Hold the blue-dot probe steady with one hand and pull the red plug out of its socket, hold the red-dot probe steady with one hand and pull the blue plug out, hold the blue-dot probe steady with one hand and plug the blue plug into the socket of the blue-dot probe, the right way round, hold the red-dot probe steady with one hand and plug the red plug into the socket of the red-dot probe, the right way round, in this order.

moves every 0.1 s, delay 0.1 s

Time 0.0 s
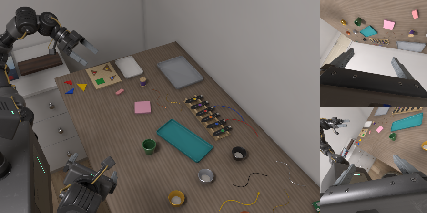C546 R447687374495556583588542477110e468660256 L423695512577558473519521596110e319691513

hold
R500498500 L500498500
R500493500e500493500 L500493500e500493500
R500485500e500485500 L500486500e500485500
R500478500e500478500 L500478500e500478500
R500473499e499476500 L500472500e502475501
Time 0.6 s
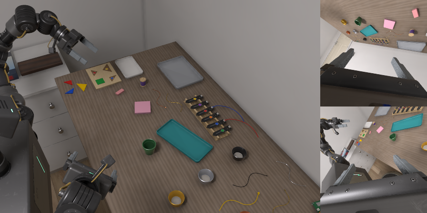C546 R447684374495556583588543477110e468655256 L423692512577558473519521596110e319686513

R500472500e499475500 L500471499e502474501
R500474500e500476500 L500474499e501476500
R500477500e500477500 L500477500e500477500
R500477500e500477500 L500477501e500477500
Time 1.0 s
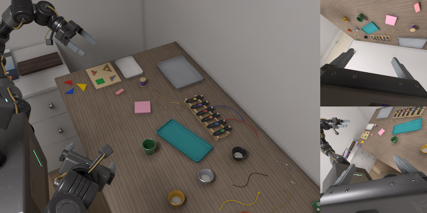C546 R447673374495556583588543477110e468646256 L423681511577558473519521596110e320677514

R500477500e500477500 L500477500e500477500
R500478500e500477500 L500478500e500478500
R500478499e500477500 L500477500e500477500
R500476499e500476500 L500475500e500476500
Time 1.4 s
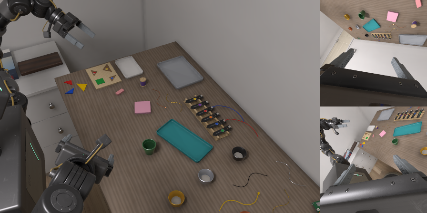C546 R447665374495556583588543477110e467637256 L423673512577558473519521596110e320668514

R500475500e500476500 L500475500e500475500
R500477500e500477500 L500477499e500477500
R499481500e501478500 L500481500e498479499
R499488500e502483500 L500488500e497484499
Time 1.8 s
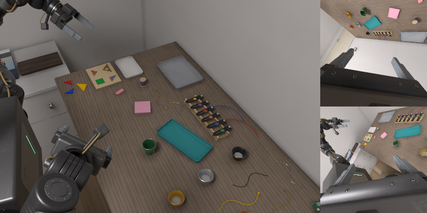C546 R447656374495556583588542477110e468628256 L423664512577558473519521596110e320659514

R500495500
hold
hold
hold
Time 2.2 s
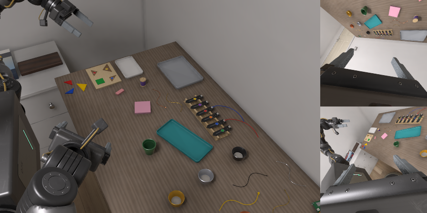C546 R447654374495556583587543477110e468626256 L423662512577558473519521596110e319657513

hold
hold
B506500505
B518500515
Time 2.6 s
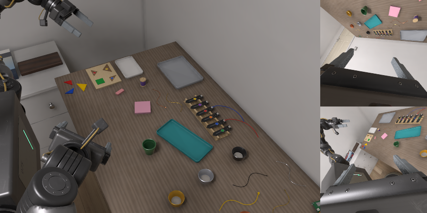C546 R447653374495556583588542477110e469626257 L423662512577558473518520596110e319657513

B532501527
L505502503 B544502538
B554502546
R503501503 L502501503 B561503550
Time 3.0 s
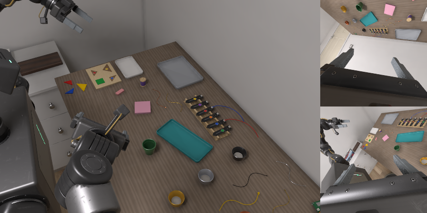C546 R462654388486556582589542486110e495626273 L424662522579558481509520598110e320657513

B565503554
B566503556
B562503551
B556503548
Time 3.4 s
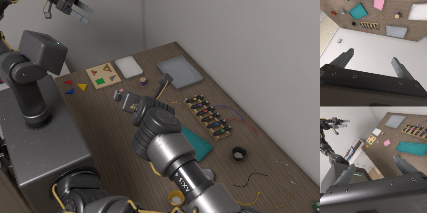C546 R482654412474556579590543500110e532626303 L424662539581558493494521598110e322657514

B547502539
B536501529
B522501517
L499498496
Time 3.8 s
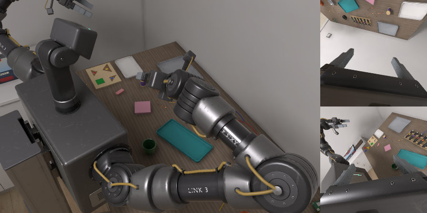C546 R492654428466556576590543508110e552626324 L423662549581558500485521597110e324657514

hold
hold
hold
L501501502
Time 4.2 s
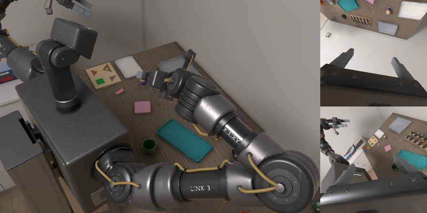C546 R491653427467556576590542508110e552626324 L422661548582558501485520597110e324657514

hold
hold
hold
hold
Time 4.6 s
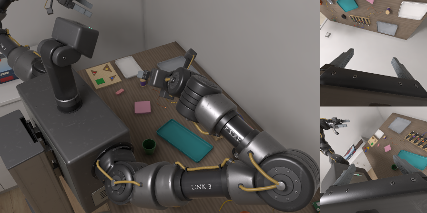C546 R492654427467556576590542508110e552626324 L422662549582558501485521597110e324657514

hold
hold
B502500498
B509500486
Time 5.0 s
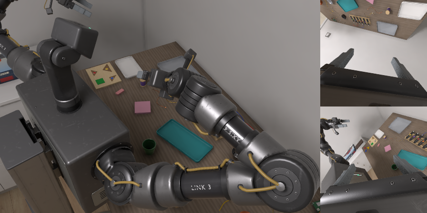C546 R492654428467556576590542508110e552626324 L423662549582558501485521597110e324657515

B520499467
Re494494494 L504501501 B530499449
R507502502 L509502502 B535498440
Re492493493 B535498441
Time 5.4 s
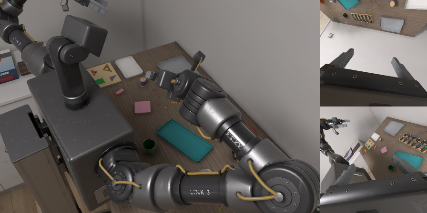C546 R507654425477556580590543496110e551624315 L455662554581558490498521598110e347657531

B528498452
B516499473
Re504504503 L492497498
Re511509508 L491498499
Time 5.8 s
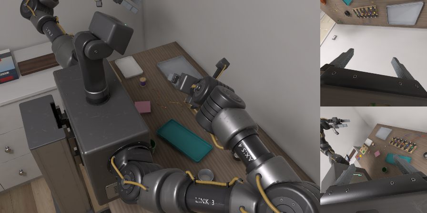C546 R514654422483556581590543490110e548624307 L472662554580558484505521598110e367657542

hold
L501501501
hold
hold
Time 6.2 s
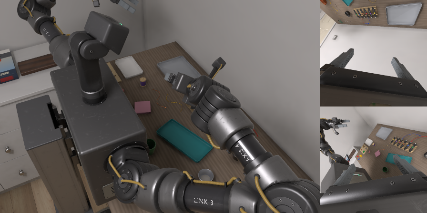C546 R513654422483556581590543490110e551626308 L470662555580558484504521598110e366657541

hold
hold
hold
R501500501
